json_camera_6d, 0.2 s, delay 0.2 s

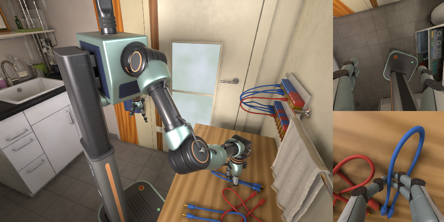R 318 343 814, 5 86 50, 8 -51 86, 0, tips 0 -8 145, 12 9 146, -12 9 147. L -211 49 1275, 2 86 51, 81 28 -51, 126, tips 0 75 145, 12 -74 147, -12 -74 147. Base. Camera 1523, -2 -86 -51
{"right": {"position": [0.318, 0.343, 0.814], "rotation": [-0.995, 0.004, 0.097, 0.082, -0.507, 0.858], "gripper": 0.000, "thumb": [0.000, -0.008, 0.145], "index": [0.012, 0.009, 0.146], "middle": [-0.012, 0.009, 0.147]}, "left": {"position": [-0.211, 0.049, 1.275], "rotation": [0.584, -0.423, 0.693, 0.812, 0.285, -0.510], "gripper": 0.126, "thumb": [0.000, 0.075, 0.145], "index": [0.012, -0.074, 0.147], "middle": [-0.012, -0.074, 0.147]}, "base": [0.000, 0.000, 0.000]}

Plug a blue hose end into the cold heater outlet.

{"right": {"position": [0.318, 0.343, 0.814], "rotation": [-0.995, 0.003, 0.097, 0.082, -0.508, 0.858], "gripper": 0.011, "thumb": [0.000, -0.017, 0.146], "index": [0.012, 0.017, 0.147], "middle": [-0.012, 0.016, 0.147]}, "left": {"position": [-0.211, 0.049, 1.275], "rotation": [0.584, -0.423, 0.693, 0.812, 0.285, -0.510], "gripper": 0.126, "thumb": [0.000, 0.075, 0.145], "index": [0.012, -0.074, 0.147], "middle": [-0.012, -0.074, 0.147]}, "base": [0.000, 0.000, 0.000]}
